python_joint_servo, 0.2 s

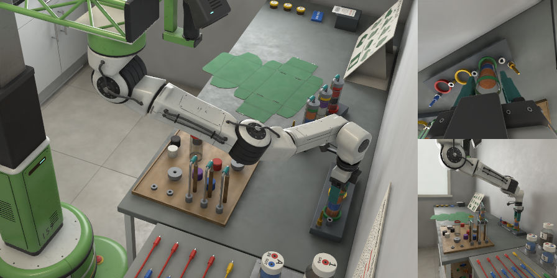R joints -1 70 -89 57 73 -80 75, 931 270 931, 0 0 -100, -27 -96 0, 57. Torso joints 548. Base. Camera 939 -976 2121, -26 71 -65, 92 38 6
arm.servo_j([-0.020, 1.226, -1.557, 0.989, 1.270, -1.391, 1.304])
arm.gripper.move(0.057)
torso.move(0.548)
base.move(0.000, 0.000, 0.000)

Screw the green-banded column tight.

arm.servo_j([-0.016, 1.240, -1.587, 0.992, 1.299, -1.375, 0.784])
